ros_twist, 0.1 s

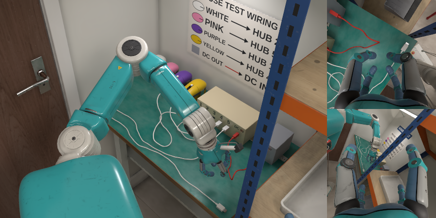R 338 -195 379, 20 97 -15, 97 -21 -9, 126, tips 0 -73 123, 72 0 123, 0 72 123, -72 0 123. L 444 187 100, 32 -11 -94, 8 -99 14, 35, tips 0 24 123, 24 0 123, 0 -24 123, -24 0 123. Base. Camera 31 -413 1011, 26 68 -68, 93 -37 0

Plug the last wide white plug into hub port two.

right_twist: {linear: {x: 0.000, y: 0.000, z: 0.000}, angular: {x: 0.00, y: 0.00, z: 0.00}}
right_gripper: {position: 0.126}
right_thumb: {thumb_x: 0.000, thumb_y: 0.000, thumb_z: 0.000}
right_index: {index_x: 0.000, index_y: 0.000, index_z: 0.000}
right_middle: {middle_x: 0.000, middle_y: 0.000, middle_z: 0.000}
right_ring: {ring_x: 0.000, ring_y: 0.000, ring_z: 0.000}
left_twist: {linear: {x: -0.064, y: -0.112, z: -0.028}, angular: {x: -0.05, y: 0.10, z: -0.69}}
left_gripper: {position: 0.035}
left_thumb: {thumb_x: 0.000, thumb_y: 0.000, thumb_z: 0.000}
left_index: {index_x: 0.000, index_y: 0.000, index_z: 0.000}
left_middle: {middle_x: 0.000, middle_y: 0.000, middle_z: 0.000}
left_ring: {ring_x: 0.000, ring_y: 0.000, ring_z: 0.000}
cmd_vel: {linear: {x: 0.000, y: 0.000}, angular: {z: 0.00}}
